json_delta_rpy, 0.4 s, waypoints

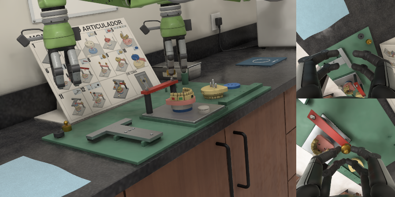R 515 84 120, 0 0 -100, 71 -70 0, 19, tips 19 -16 146, 18 19 146, -18 6 146, -18 -6 146. L 569 421 148, 0 0 -100, 88 -48 0, 29, tips 18 23 131, 18 -22 130, -18 -22 131, -18 23 131. Base. Camera -199 929 327, 68 -68 -25, -72 -68 -13

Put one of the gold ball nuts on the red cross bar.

{"right": {"position": {"x": 0.2, "y": -1.2, "z": -2.4}, "rotation": {"roll": 0.0, "pitch": 0.0, "yaw": -0.1}, "grip": 0.04, "thumb": {"thumb_x": 0.0, "thumb_y": 7.9, "thumb_z": -2.9}, "index": {"index_x": 0.0, "index_y": -12.7, "index_z": -4.9}, "middle": {"middle_x": 0.0, "middle_y": -10.7, "middle_z": -5.6}, "ring": {"ring_x": 0.0, "ring_y": 11.0, "ring_z": -5.6}}, "left": {"position": {"x": -0.2, "y": 0.0, "z": 0.2}, "thumb": {"thumb_x": 0.0, "thumb_y": -0.4, "thumb_z": -0.7}, "index": {"index_x": 0.0, "index_y": -0.2, "index_z": 0.1}, "middle": {"middle_x": 0.0, "middle_y": 0.1, "middle_z": 0.1}, "ring": {"ring_x": 0.0, "ring_y": -0.6, "ring_z": 0.3}}, "base": {"forward": -0.1, "left": 0.0, "turn_left": 0.0}}
